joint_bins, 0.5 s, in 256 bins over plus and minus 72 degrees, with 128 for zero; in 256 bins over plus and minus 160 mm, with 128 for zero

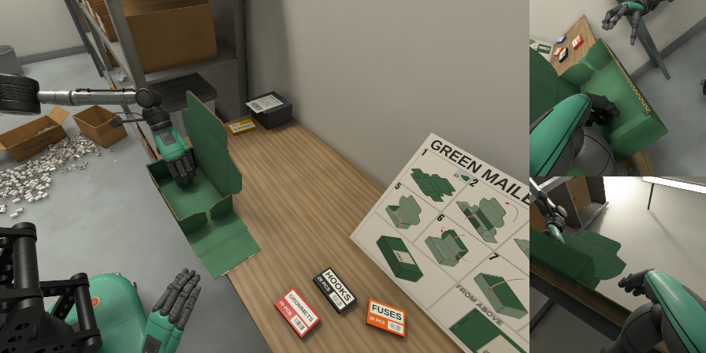R joints -10 8 22 71 136 -72 -130, 409 -276 775, 81 48 -34, 28 20 94, 96, tips 15 -12 123, 21 106 124, 4 106 126, -12 107 121, -28 104 102. L joints 52 24 -53 70 80 -70 -62, 521 53 818, 1 1 -100, -1 100 1, 80, tips 15 1 124, 21 -94 125, 4 -94 125, -13 -94 122, -27 -95 107. Torso joints 288. Base. Camera 419 -568 1394, 39 58 -72, 83 -56 1

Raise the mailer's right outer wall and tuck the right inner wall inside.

161 127 134 62 134 95 97 255 128 128 128 128 128 128 128 128 128 128 128 128 128 128 128 128 128 128 128 128 128 128 228 128 128 128 128 128 128 128 128 128 128 128 128 128 128 128 128 128 128 128
